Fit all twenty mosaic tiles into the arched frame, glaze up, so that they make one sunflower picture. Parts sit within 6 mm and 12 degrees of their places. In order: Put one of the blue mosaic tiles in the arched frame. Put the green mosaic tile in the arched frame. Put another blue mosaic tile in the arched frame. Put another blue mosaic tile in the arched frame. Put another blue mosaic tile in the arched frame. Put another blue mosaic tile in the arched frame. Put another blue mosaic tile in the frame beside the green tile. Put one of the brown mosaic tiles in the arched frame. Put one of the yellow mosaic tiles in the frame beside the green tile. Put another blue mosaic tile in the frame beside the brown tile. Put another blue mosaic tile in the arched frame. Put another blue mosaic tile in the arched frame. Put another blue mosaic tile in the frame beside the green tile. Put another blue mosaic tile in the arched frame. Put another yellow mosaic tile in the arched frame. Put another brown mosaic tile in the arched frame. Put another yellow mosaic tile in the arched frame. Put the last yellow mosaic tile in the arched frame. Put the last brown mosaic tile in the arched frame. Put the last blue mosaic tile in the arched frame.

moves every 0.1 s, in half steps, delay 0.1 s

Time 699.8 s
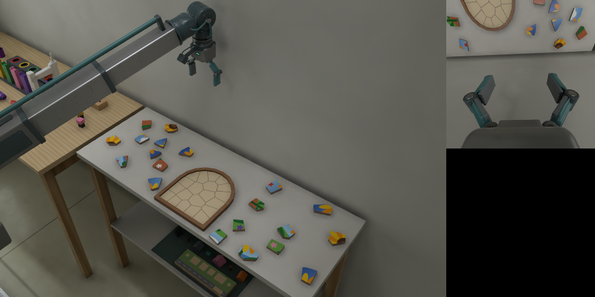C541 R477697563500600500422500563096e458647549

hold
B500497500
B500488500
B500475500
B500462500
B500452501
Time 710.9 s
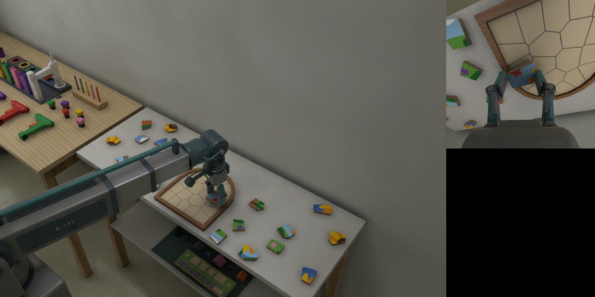C541 R486767493500600500440500580053e466708478

hold
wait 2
R500504500
R500506500499498503500
R500512500
R500514500
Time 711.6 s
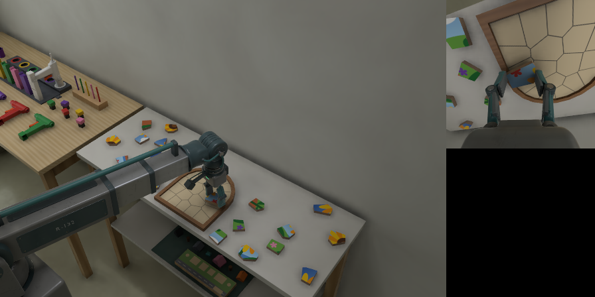C541 R486768493500600500438500578053e465709478

R500518500500500500500
R500518500
hold
R500508500500500500510
R500502500500500500505
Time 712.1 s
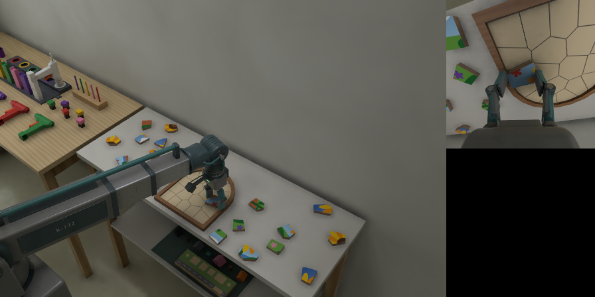C541 R486771493499600500437500578053e466712478

hold
hold
hold
hold
hold
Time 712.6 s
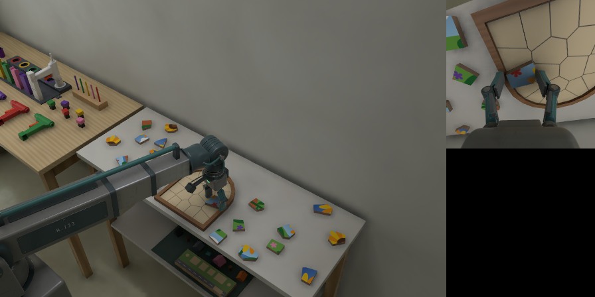C541 R486771492500600500437500578062e466712478

hold
R500488500
R500476500500502500500
R506466491500508500500
R514462480500518500495
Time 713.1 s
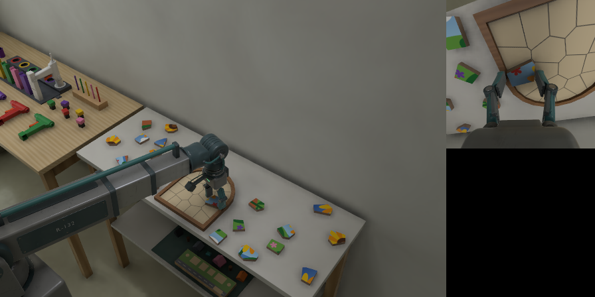C541 R486769493500600500437500578059e466711478

R528468462500532500500
R541476447500546500500
R555484429500560500500
R563492419500568500500
R562502420499568498500
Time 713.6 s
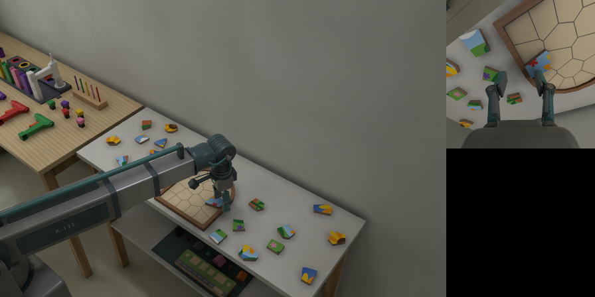C541 R493764483500600500461500592054e471706471

R554510430499560498500
R539518448499544498500
R526524466500528500500
R515520482500516500500
hold
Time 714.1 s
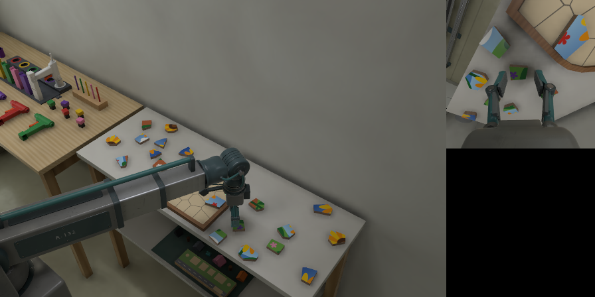C541 R501766471500600500495500600054e479708460

hold
hold
hold
R500514500
R499528498500498500500
R499534498
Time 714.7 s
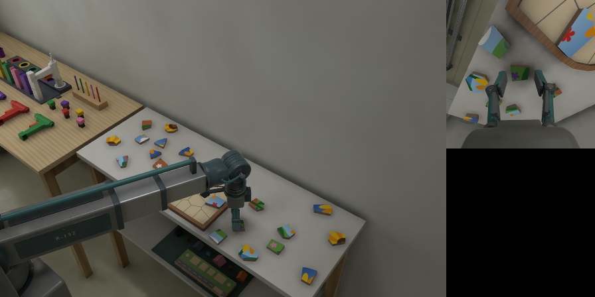C541 R502768471500600500497500600054e480709459

R500532500
R500520500
hold
hold
R500502500
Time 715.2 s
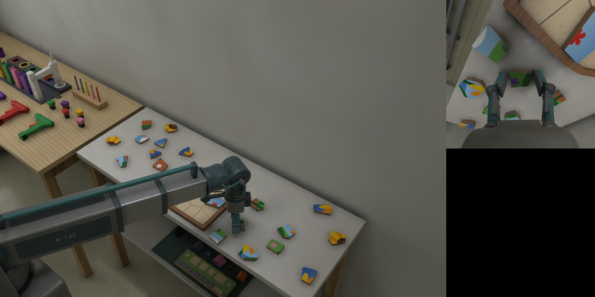C541 R502773470500600500497500600054e480714459

R500502500500500500483
hold
R500500500
hold
hold
hold
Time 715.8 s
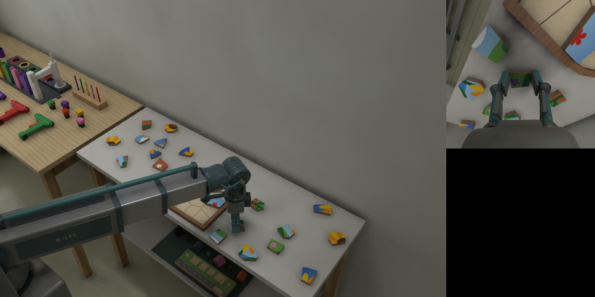C541 R502773470500600500497500600041e480714459

R500494500
R500486500
R500474500
R500462500
R500462500
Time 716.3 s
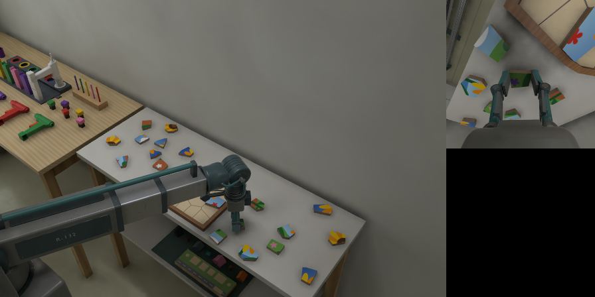C541 R502771470500600500497500600041e480713459

R500472500
hold
hold
hold
R487492506500504500500
R472484515500510500500
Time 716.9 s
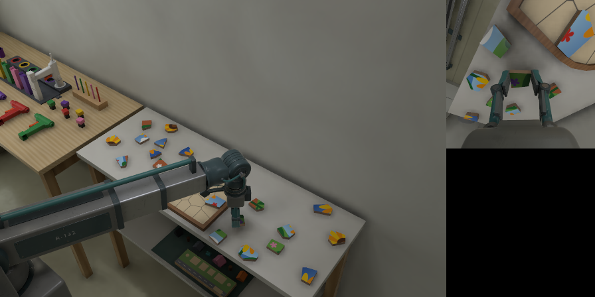C541 R502767470500600500497500600041e480708459

R445480529500518500500
R422480540500528500500
R397486551500538500500
R379492559500546500500
R369498565500552500500
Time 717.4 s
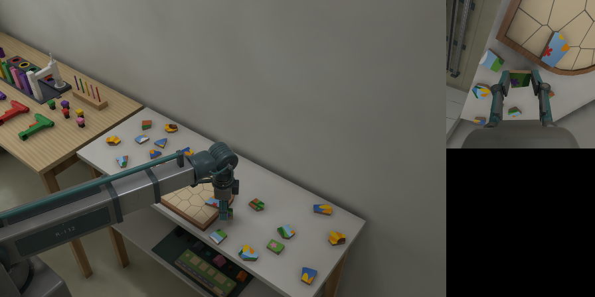C541 R491763476500600500511500599041e469706464

R364500569500556500500
R364500569501556502500
R364502566501552502500
R379508559501544502500
R399514549501536502500
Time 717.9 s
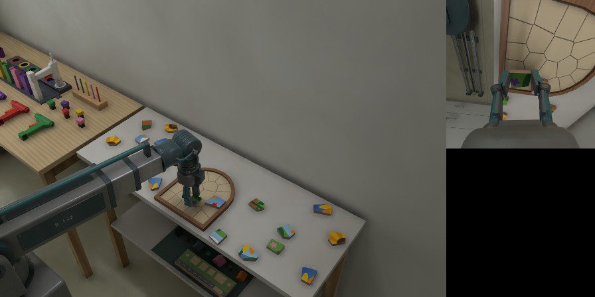C541 R464763490501600500546500589041e445705474

R428520536501526502500
R452522525501518502500
R473516514
hold
R497504502
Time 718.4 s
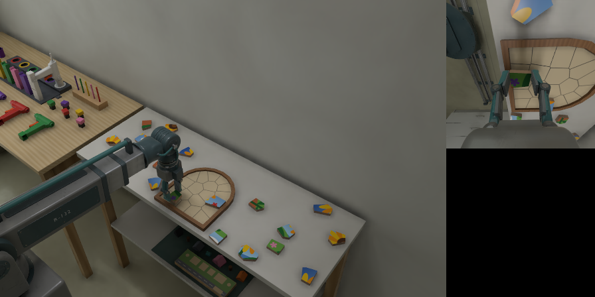C541 R449767498500600500562500579041e432708480

hold
hold
hold
R500502500
R502504499501500497500
R502510499
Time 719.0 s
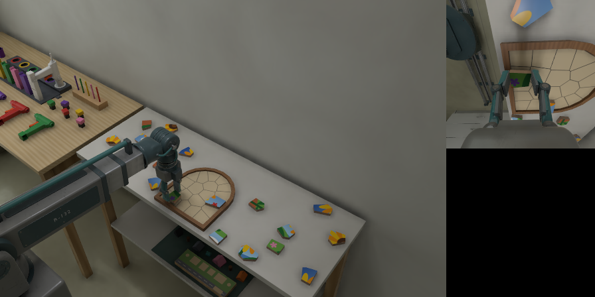C541 R449767498500600500562500578041e432709480

R500514500
R500518500
R500516500
R500512500
R500508500500500500510
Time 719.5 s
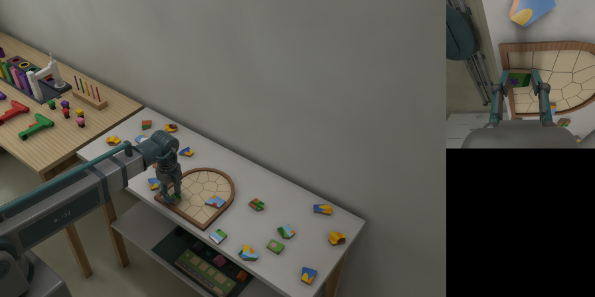C541 R449770498501600500562499578041e431711480

R500504500500500500505
hold
hold
hold
hold
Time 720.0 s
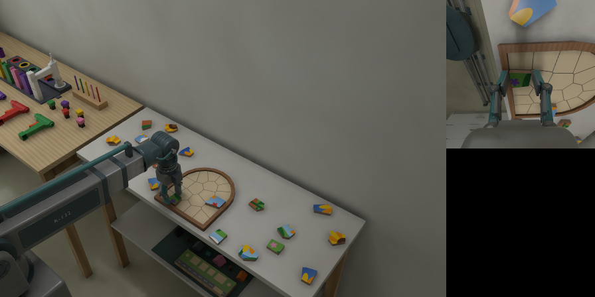C541 R449771498501600500562499578046e431712480

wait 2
R500488500
R499476503500500500504
R495470515498494501500
R492470533498486501508
R484472563498474501500
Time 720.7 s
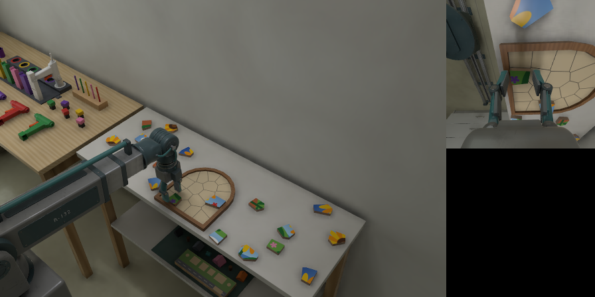C541 R448768499501600500561499579048e431709480

R478476588500464500505
R470482616500450500500
R465488636501440502500
R462494649501432502500
R459498656501428502500
